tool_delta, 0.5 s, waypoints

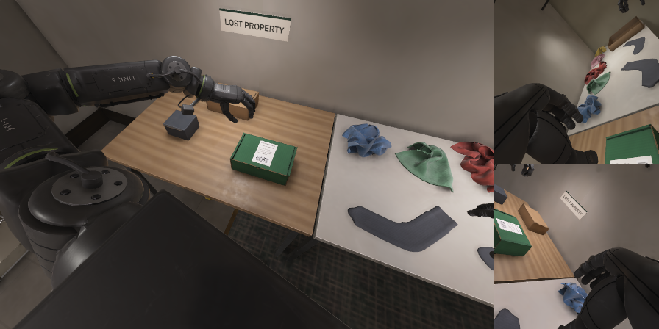R 463 369 92, -10 93 36, -25 -38 89, 68, tips 12 -1 105, 18 80 105, 3 79 105, -11 80 102, -23 81 89. L -13 368 423, 37 93 4, -92 37 -8, 36, tips 13 -15 104, 18 -64 105, 3 -63 106, -11 -64 102, -23 -66 92. Base. Head 35 55. Camera 681, 0 82 57, 100 0 0

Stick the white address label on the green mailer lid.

done
